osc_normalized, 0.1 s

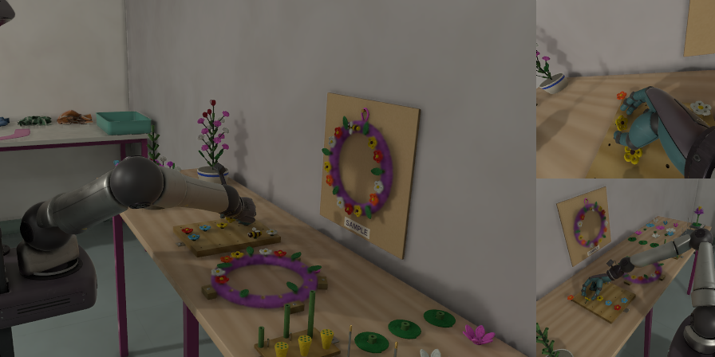R 580 66 47, 0 80 -60, 100 0 -1, 41, tips 15 19 125, 24 75 126, 6 75 125, -10 40 66, -22 39 59. Base. Camera -92 -1206 557, 51 82 -26, 85 -52 3

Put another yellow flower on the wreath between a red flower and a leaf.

[-0.001, 0.010, -0.014, 0.000, 0.000, 0.000, 0.13, 0.000, 0.000, 0.000, 0.000, 0.000, 0.000, 0.000, 0.000, 0.000, 0.000, 0.000, 0.000, 0.000, 0.000, 0.000, 0.000, 0.000, 0.000]
